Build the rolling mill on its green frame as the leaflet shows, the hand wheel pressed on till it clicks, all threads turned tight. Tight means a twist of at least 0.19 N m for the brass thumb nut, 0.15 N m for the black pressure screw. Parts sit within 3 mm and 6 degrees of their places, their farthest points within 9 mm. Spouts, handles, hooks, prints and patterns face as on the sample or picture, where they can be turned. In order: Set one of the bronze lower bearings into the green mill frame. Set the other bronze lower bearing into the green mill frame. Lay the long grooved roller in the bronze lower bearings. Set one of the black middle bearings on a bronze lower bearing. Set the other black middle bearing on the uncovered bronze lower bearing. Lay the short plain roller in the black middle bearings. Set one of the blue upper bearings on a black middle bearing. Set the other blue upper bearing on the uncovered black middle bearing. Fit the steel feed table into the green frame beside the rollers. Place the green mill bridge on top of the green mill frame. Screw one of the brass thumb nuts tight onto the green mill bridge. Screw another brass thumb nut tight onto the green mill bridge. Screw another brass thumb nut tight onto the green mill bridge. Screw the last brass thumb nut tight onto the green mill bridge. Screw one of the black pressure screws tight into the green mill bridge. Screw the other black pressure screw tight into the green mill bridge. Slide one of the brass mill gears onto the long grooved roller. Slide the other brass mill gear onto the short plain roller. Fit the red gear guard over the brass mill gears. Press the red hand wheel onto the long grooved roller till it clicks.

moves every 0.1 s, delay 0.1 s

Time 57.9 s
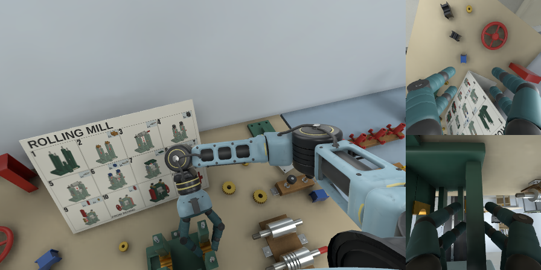C551 R503636275528554421594498533037t519473631i519526631m481520630r481480630e562587312 L387588271500600500427500569057t518537631i519464631m481463631r481537631e380552197

R501500499r500497501
hold
hold
Rm500501500r500499500
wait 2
R502488499
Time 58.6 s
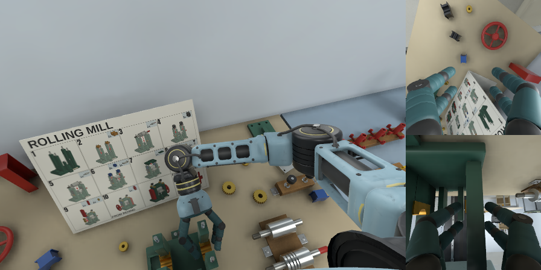C551 R503636275528554421594498533036t519474631i519526631m481526631r481474631e562587312 L387588271500600500427500569057t518537631i519464631m481463631r481537631e380552198

R502475499
R502460499
R502449499
R502442499
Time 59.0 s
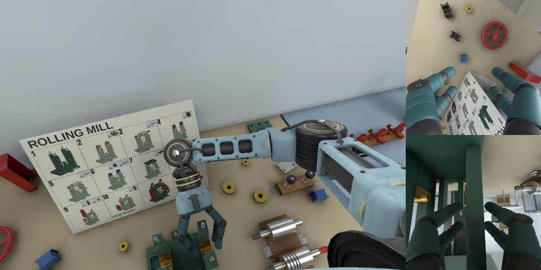C551 R504628275528555421595498532036t519474631i519526631m481526631r481474631e563585313 L387588271500600500427500569057t518537631i519464631m481463631r481537631e380552197

R502438499
R502437499
R502437499e501470512
R502440499e500465513
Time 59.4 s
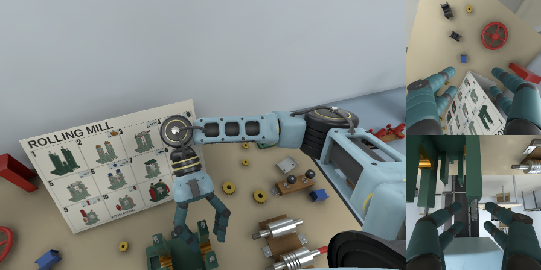C551 R504609275528555421595498532036t519474631i519526631m481526631r481474631e565578316 L387588271500600500427500569057t518537631i519464631m481463631r481537631e380552197

R502447499e499468511
R502463499
R502479499499500500500
hold
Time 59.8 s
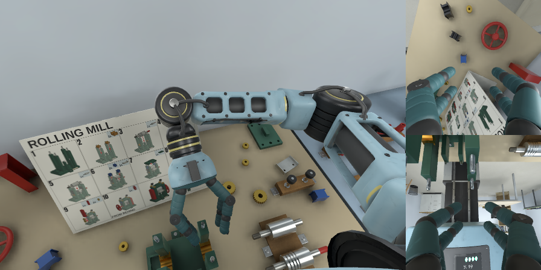C551 R504593275528555421595498533036t519474631i519526631m481526631r481474631e565568320 L387588271500600500427500569057t518537631i519464631m481463631r481537631e380552198

hold
hold
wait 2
B495495497
B486488493
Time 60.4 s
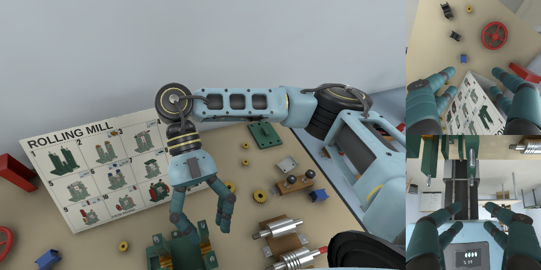C551 R504592275528554421595498533036t519474631i519526631m481526631r481474631e565568320 L387588271500600500427500569057t518537631i519464631m481463631r481537631e380552197

B476479488
B468471483
B461465479
B455461477
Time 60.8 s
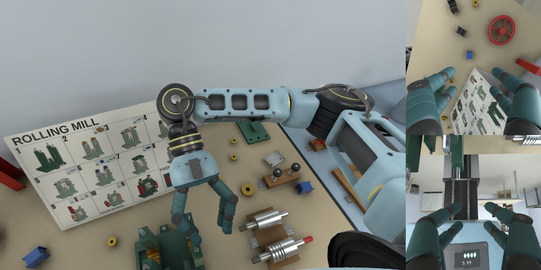C551 R505592274528554421595498533036t519474631i519526631m481526631r481474631e568567319 L388588270500600500427500569057t518537631i519464631m481463631r481537631e382552196

B452459476
B452458475
B454460475
R500500500 B458463478
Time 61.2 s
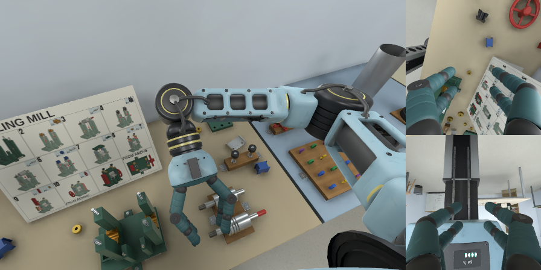C551 R504592274528554421595499533036t519474631i519526631m481526631r481474631e565568320 L387588271500600500427500569057t518537631i519464631m481463631r481537631e380553197

B464468481
B471475485
B480483489
B490491494
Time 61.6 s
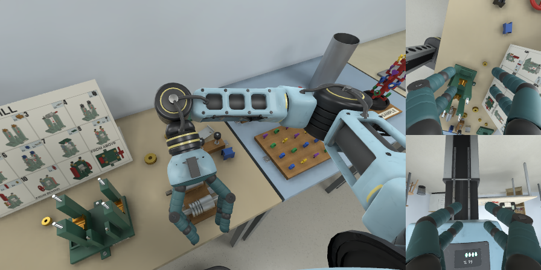C551 R503592275528554421595499533036t519474631i519526631m481526631r481474631e563568321 L386587271500600500427500569057t518537631i519464631m481463631r481537631e378552198

hold
hold
hold
hold
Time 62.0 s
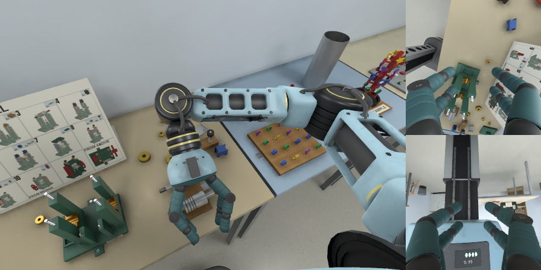C551 R504592275528554421595498533036t519474631i519526631m481526631r481474631e565568320 L387588271500600500427500569057t518537631i519464631m481463631r481537631e380552198

hold
hold
hold
hold
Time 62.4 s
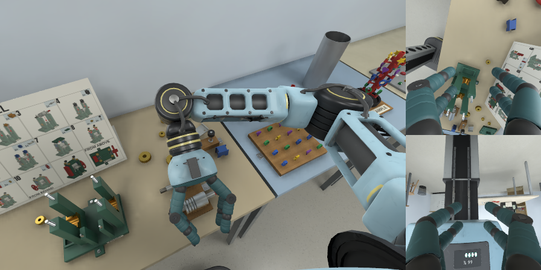C551 R504592275528554421595499533036t519474631i519526631m481526631r481474631e565568320 L387588271500600500427500569057t518537631i519464631m481463631r481537631e380553198

hold
hold
hold
R507499513506506495500t500493500i500507500m500507500r500493500 L514503507500501500500
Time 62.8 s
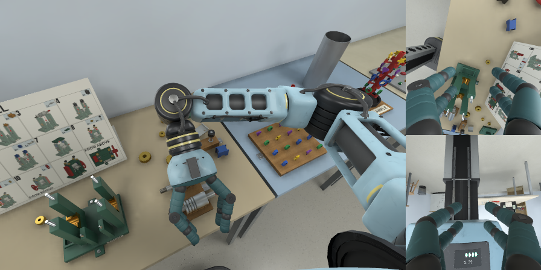C551 R504592275528554421595498533036t519474631i519526631m481526631r481474631e565568320 L387588271500600500427500569057t518537631i519464631m481463631r481537631e380552197

R512498528512512490500t500481500i500519500m500519500r500481500 L527507516500502500500
R518497548520520483500t500477500i500523500m500523500r500477500 L544513527500504500500
R524496561525526479500m500518500e527458501 L557516535500505500500
R528495568529530476500e531455498 L565517538500506500500
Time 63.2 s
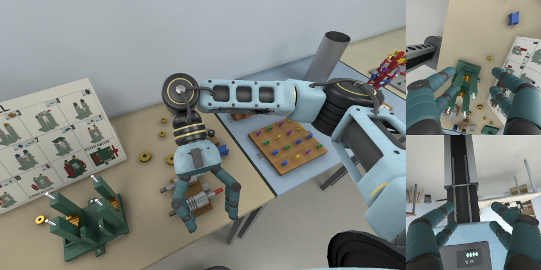C551 R506592282525560424597487522066t519458632i519540632m481540631r481460632e569564321 L393590276500600499429500570057t518537631i519464631m481463631r481537631e379551203

R533494569531532476500 L570516538501506500500
R541494564531534476500e535456489 L573513535501506499500
R549494557530536478500e542463483 L575511533501506499500
R558494551529538481500e549471476 L577508530501506499500e515483575
